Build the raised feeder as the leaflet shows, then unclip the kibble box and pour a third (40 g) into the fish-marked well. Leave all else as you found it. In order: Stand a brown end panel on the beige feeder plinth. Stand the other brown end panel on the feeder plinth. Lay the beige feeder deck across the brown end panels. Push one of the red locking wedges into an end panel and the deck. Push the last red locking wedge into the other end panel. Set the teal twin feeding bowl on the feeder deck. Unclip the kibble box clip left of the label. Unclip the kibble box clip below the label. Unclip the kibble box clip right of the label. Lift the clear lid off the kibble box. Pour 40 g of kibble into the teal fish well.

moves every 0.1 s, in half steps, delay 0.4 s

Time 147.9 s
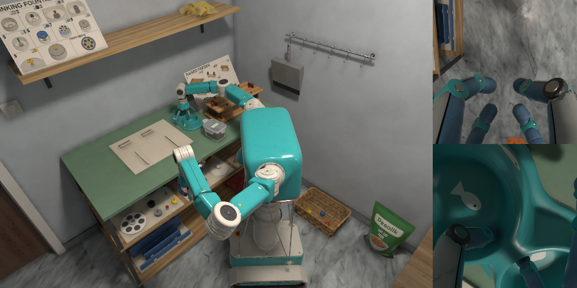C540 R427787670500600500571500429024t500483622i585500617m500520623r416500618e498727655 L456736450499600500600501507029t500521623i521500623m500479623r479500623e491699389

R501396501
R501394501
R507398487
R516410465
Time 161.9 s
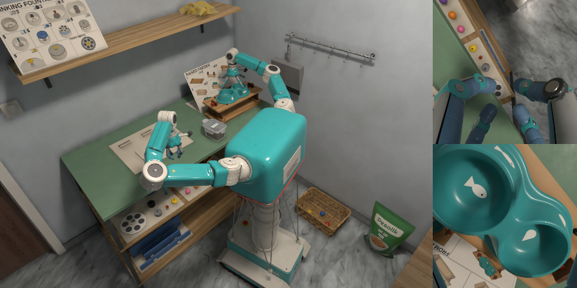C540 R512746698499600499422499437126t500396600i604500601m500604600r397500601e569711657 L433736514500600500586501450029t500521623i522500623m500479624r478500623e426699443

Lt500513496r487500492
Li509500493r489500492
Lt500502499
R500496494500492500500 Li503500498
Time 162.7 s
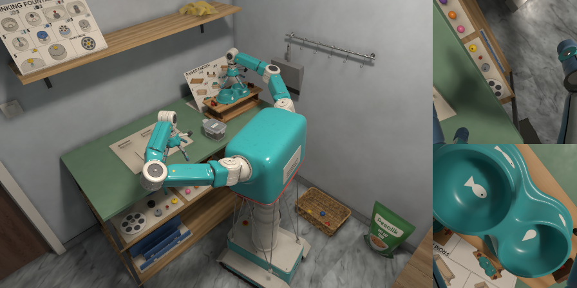C540 R512746698499600499422499437126t500396600i604500601m500604600r397500601e569711657 L433736514500600500586501450126t500573623i595500610m500428623r405500610e426699443

R481496454501428501500m500501499
R482496453500426500500
R481496452500426500500
R480498453500426500500i500500501m500500499r500500501
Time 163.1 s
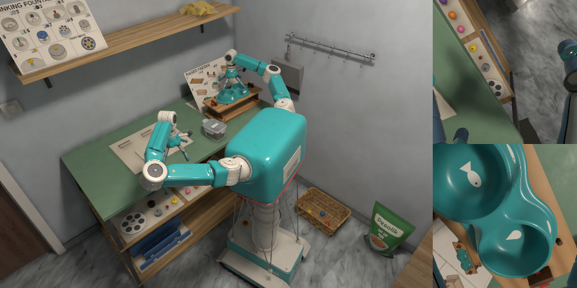C540 R510746693500600499445499417126t500396600i604500601m500604601r396500601e570711657 L433736514500600500586501450126t500573623i596500608m500427623r404500609e426699443

R481498454500426500500
R482496453500426500500i499500501m500499501r501500501
R482496453500426500500t500503503i497500503m500497504r503500503
R482496453500426500500t500500501i503500497m500502497r499500500
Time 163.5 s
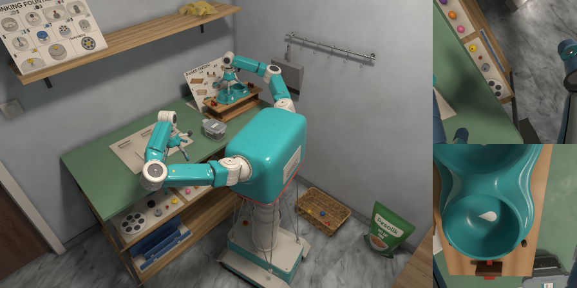C540 R505746683499600500498500400126t500396600i604500601m500604601r396500601e570711657 L433736514500600500586501450126t500573623i596500609m500427623r404500609e426699443

R482496453500426500500t500503503i499500502m500498502r504500505e487494498
R481496454500426500500t500500501i505500495m500503497r499500499e490482496
R481498454500426500500t500501502i498500502m500497504r504500504
R481498452500426500500t500500499i501500498m500503496r498500497
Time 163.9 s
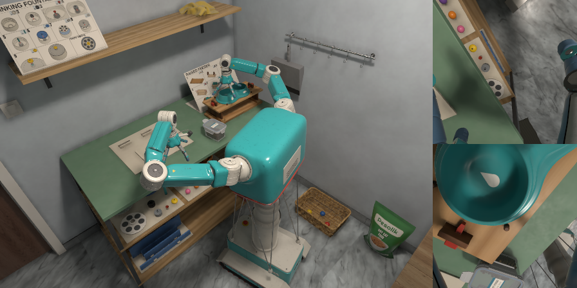C540 R501746673500600500552500414126t500397601i600500605m500600604r399500604e569712657 L433736514500600500586501450126t500573623i596500609m500427623r404500609e426699443

R480496453500426500500t500500499i498500502m500502498r501500500
R481496454500426500500i501500499m500502498r498500498
R482498453501426501500t500499499r497500497
R482500453500426500500i501500499m500499501r497500497e482496495
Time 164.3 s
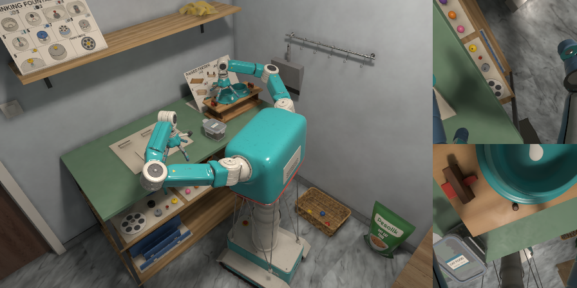C540 R496746663500600500589500455126t500400604i601500604m500600605r401500605e566710657 L433736514500600500586501450126t500573623i596500609m500427623r404500609e426699443

R481500454500426500500e477492494
R481500454500426500500t500501500i499500501m500499501r499500499e475498494
R481500454500426500500e475500494
R481502454500426500500t500501500i499500501m500499501r499500499e479490493
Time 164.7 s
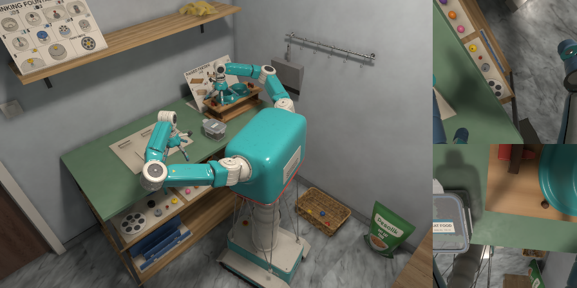C540 R492746653500600500599500510126t500401605i600500604m500601604r400500605e562711656 L433736514500600500586501450126t500573623i596500609m500427623r404500609e426699443

R481504454500426500500e479494493
R482510456500426500500t500499499i498500501m500498501r501500500e473504492
R482514456500428500500i499500501
R482526453500430500500t500501500i499500501m500499501r501500501
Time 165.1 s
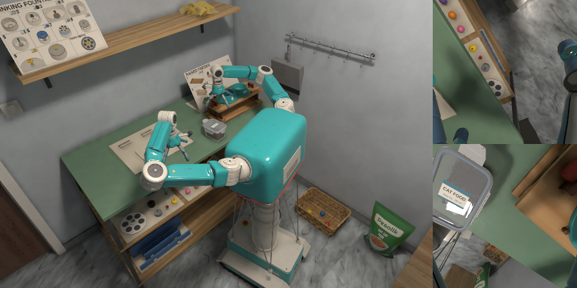C540 R487746643500600500579500562126t500402606i600500605m500600605r401500606e557710655 L433736514500600500586501450126t500573623i596500609m500427623r404500609e426699443

R480544450500432500500m500501499
R481556454500448500500t500501501i498500501m500501500
R486552469500474500500
R495536483500492500500
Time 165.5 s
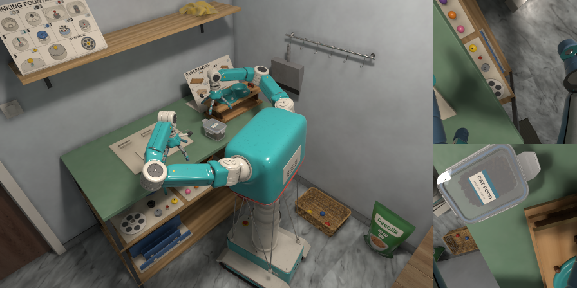C540 R483749634500600500534500594126t500403606i597500607m500596608r405500608e551710653 L433736514500600500586501450126t500573623i596500609m500427623r404500609e426699443

R500514492
hold
Rm500499500
hold
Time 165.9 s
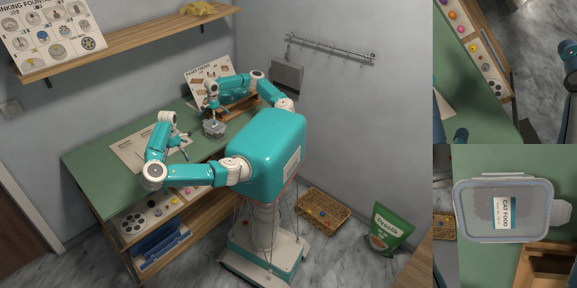C540 R479760625501600500497500600126t500404607i595500609m500598607r403500608e545716651 L432736514500600500586501450126t500573623i596500609m500427623r404500609e426699443

R500504500t500502502i501500500m500500499r503500502
R499516499t500501500i498500502m500502499r501500501
R499528499t500506504i488500508m500493506r509500507
R497538497t500503502i496500502m500495503r505500502
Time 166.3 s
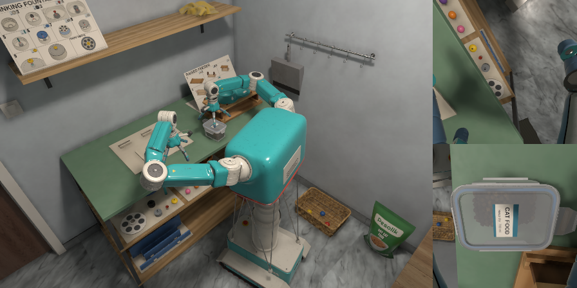C540 R479762623500600500496500600126t500404607i594500609m500596608r403500608e545717651 L433736514499600500586501450126t500573623i596500609m500427623r404500609e426699443

R500544497t500505504i498500501m500493504r503500501
R501540499t500504503i500500499m500499499r502500500
R501530499499500501500t500504504i498500501m500497502r503500502
R501522499t500503502i492500504m500495503r508500505
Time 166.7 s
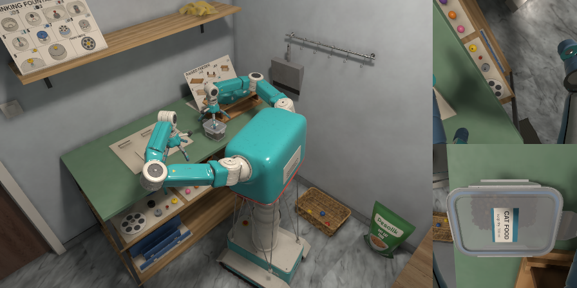C540 R478766624500600500496500600126t500406608i592500612m500596608r406500610e544719651 L433736514500600500586501450126t500573623i596500609m500427623r404500609e426699443

R501512499t500501501i499500501m500498502r502500502
R501504499m500499501
Rr498500499
hold
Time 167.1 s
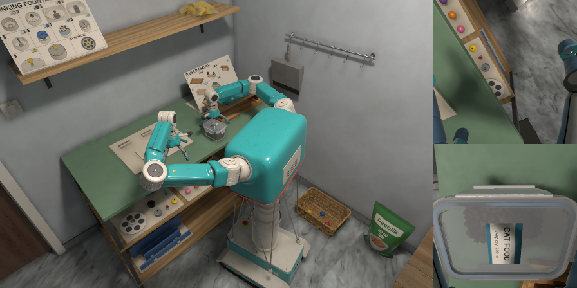C540 R478775623500600500496500600126t500412613i588500613m500590612r411500612e545724652 L433736514500600500586501450126t500573623i596500609m500427623r404500609e426699443

hold
Rt500507505i492500505m500491505r508500505
Rt500512508i488500508m500487508r512500508
Rt500512508i488500508m500488508r512500508
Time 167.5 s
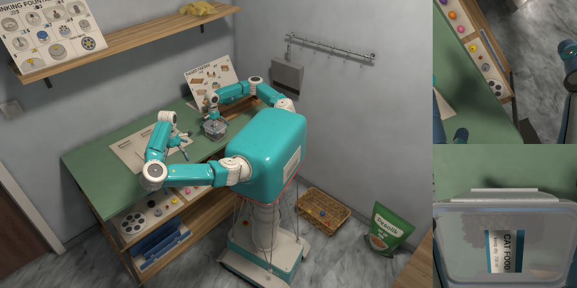C540 R478777623500600500496500600126t500413614i587500614m500587614r414500614e545725652 L433736514500600500586501450126t500573623i596500609m500427623r404500609e426699443

Rt500511505i489500505m500490505r511500505
Rt500504501i493500502m500494502r508500503
Rt500513504i474500507m500474507r527500508
Rt500526506i455500507m500454507r547500507
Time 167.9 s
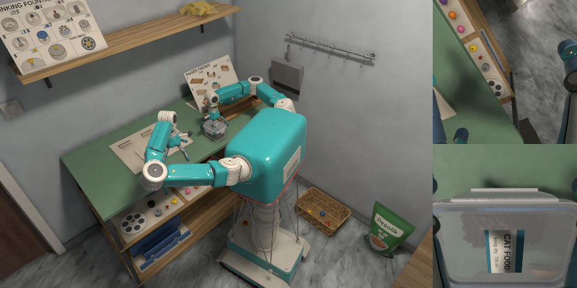C540 R478777623500600500496500600126t500418618i581500618m500581618r419500618e545725652 L433736514500600500586501450126t500573623i596500609m500427623r404500609e426699443

Rt500532506i446500504m500447505r556500505
hold
Rr554500504
hold
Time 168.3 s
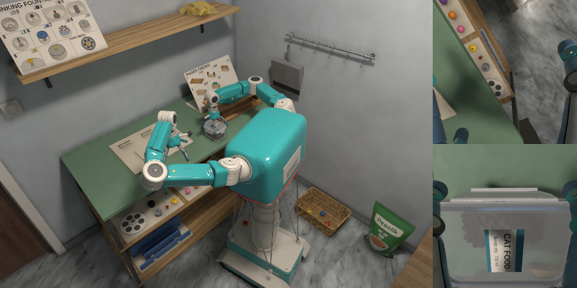C540 R478777623500600500497500600126t500424621i577500620m500577620r422500620e545725652 L433736514500600500586501450126t500573623i596500609m500427623r404500609e426699443

Rm500452503
hold
R501496499 L504500504503496500500t500498501m500501500
R501490499 L510506516509488497500
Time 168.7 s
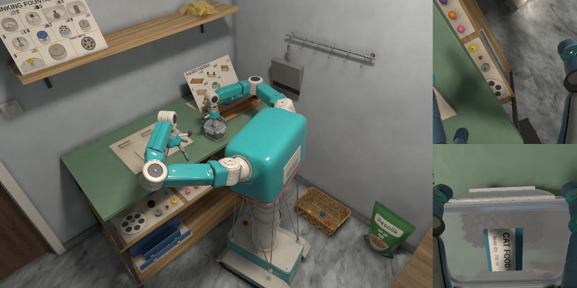C540 R478777623500600500497500600126t500428622i575500621m500573622r424500620e545725652 L433736514500600500586501450126t500573623i596500609m500427623r404500609e426699443

R501478499 L517514526516478493500t500497501m500502501
R501462499500498500500 L523520536523470489500t500491503i499500501m500513504r501500501
R501450499500492500500 L528522543527466488500t500496500i500500499m500505500r500500499
R501438499501484501500 L527524546529464486500t500498499m500502499
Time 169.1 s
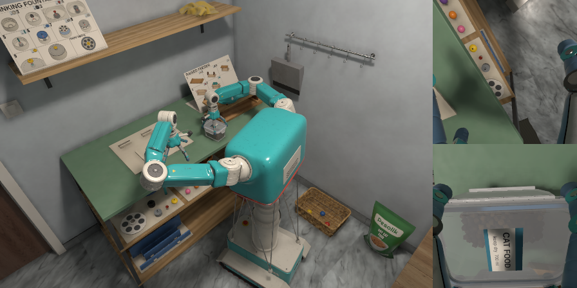C540 R478777623500600500497500600126t500427622i575500621m500573622r424500620e545724652 L433736514500600501587501450126t500573623i596500609m500428623r404500609e426699443

R501430499500478500500 L527526546527464485500t500500498i501500499m500498498r499500499
R501428499500474500500i447500504m499453504r555500504 L526526544526464481500t500498499m500500499
R501428499500472500500 L526526544526464478500t500494502i502500498m500510502r498500498
R501428499500470500500 L526524544526466478500t500499500i502500498m500501500r498500498
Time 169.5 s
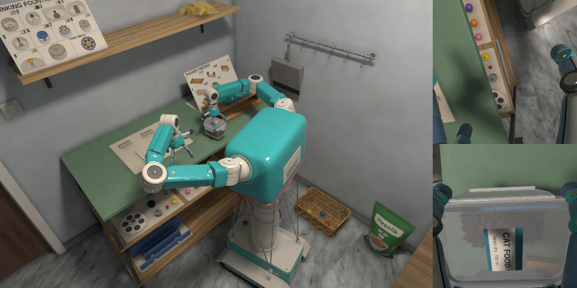C540 R478770623500600500494500600126t500427622i575500621m500573622r424500620e544721652 L437741522505598517595501470117t500566625i596500609m500436626r405500609e426701443

R500428497500470500500e497456491 L527524546524466476500t500497499m500502499
R500430497501470499500e500444489 L527526546523468475500m500500498
R501452496501472499500 L526526544525470474500t500497499
R503500489500478500500 L526526544525470471500t500497500m500503500e493530507
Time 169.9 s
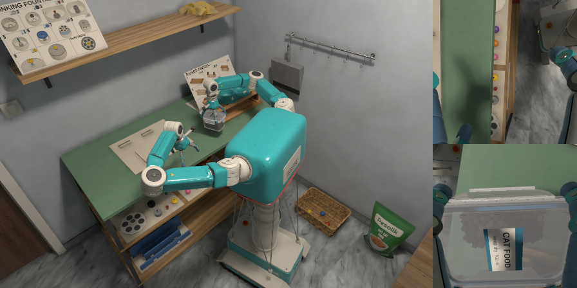C540 R478756623500600500475500597126t500427622i575500621m500573622r424500620e544714651 L443747533510592538600491496114t500564624i594500610m500436624r406500610e425706442

R502540484500488500500 L527526546523470469500t500496500m500505500e491530511
R500558486i446500504m499454504 L527526546522472468500m500505500e488542517
R499560487 L526526544522474465500t500497500m500505500
R502562487 L527526546522476465500t500498500m500505500
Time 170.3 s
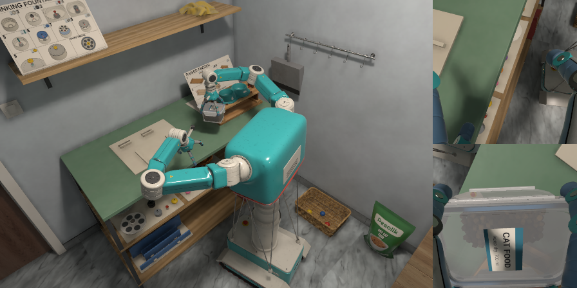C540 R478743623500600500454500589126t500427622i575500621m500573622r424500620e543705649 L448753544515581557594471516108t500561623i594500611m500439623r407500611e423712444

R503558489 L527526546522478465500t500497500m500505500
R503552489 L526526547522478462500t500497500m500505500
R500546492 L525526546520480461500t500497500m500505500
R502540493 L525526546520482461500t500497500m500504500
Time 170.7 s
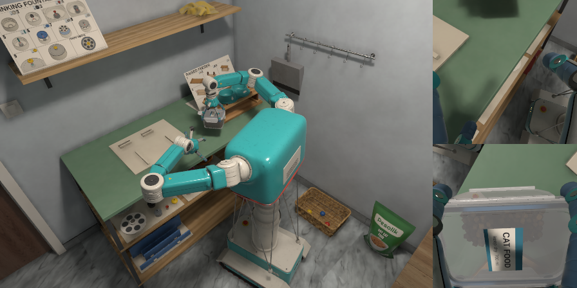C540 R478754620501600500449500586126t500427622i575500621m500573622r424500620e542711650 L454759555519566573579446528099t500557623i594500611m500444623r407500611e421721447

R500534494499498501500 L526526547520484461500t500497500m500505500
R501528496 L526526547521486458500t500496500
R501522499m499455504r556500504 L526526547521488458500t500491500m500505500
R503516500 L526528547521490458500i501500499m500513499r498500499
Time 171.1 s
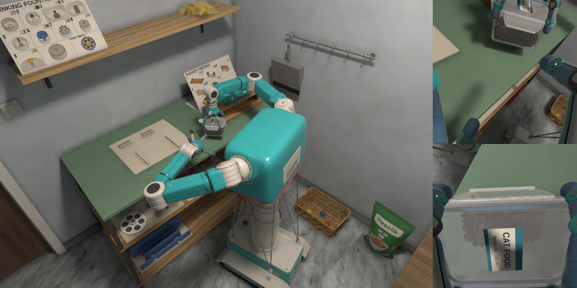C540 R478767618501600500449500586126t500427622i575500621m500573622r424500620e542718650 L460765565522547585556422529090t500553623i594500611m500450623r406500611e421740453

R501512499 L525524543519492462500t500501500i502500498m500502500r497500498
R501506499 L519516531513494471500t500497499m500501499
R501500499t500528505i445500503m499455504 L512510519507498482500t500491499i502500499m500510498r500500499
Rm499455504 Lt500498500i503500497m500499499r499500499
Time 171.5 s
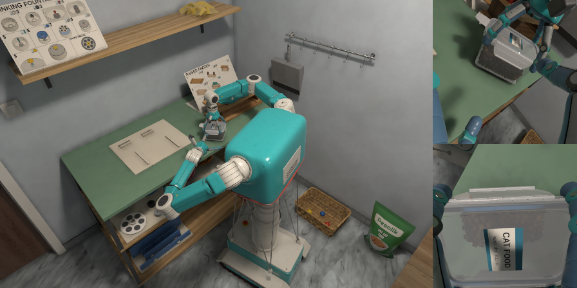C540 R478774617500600500449500586126t500427622i575500621m500573622r424500620e542722650 L465771576524526593526405520080t500548623i594500611m500455623r406500611e430766459

Rm499455504 Lt500499500r498500498
Rm499455504r557499503 Lt500502500i502500498r498500498
Rm499455504 Lr497500497
R503498500500502500500i445499503m499455504r557499503 L503498503t500498500m500502500r498500498
